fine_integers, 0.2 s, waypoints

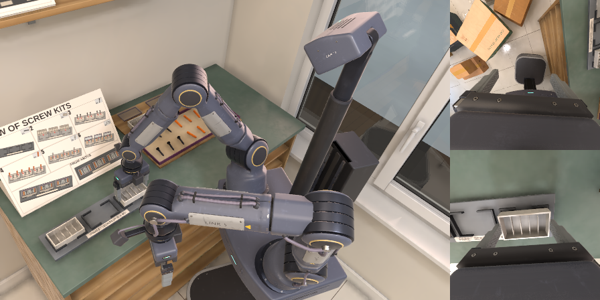R 429 -303 54, 4 -3 -100, -91 -42 -3, 100. L 429 118 318, 0 0 -100, 0 -100 0, 110. Base. Camera 535 535 1135, -33 -62 -71, -93 34 13
42923,-30290,5383,26432,-16937,843,9978,42940,11803,31843,-31412,-2,26,11000,0,0,0

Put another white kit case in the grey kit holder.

43110,-30360,4783,26443,-16944,14,8990,42891,11816,31859,-31415,-2,11,11000,-8,-13,13
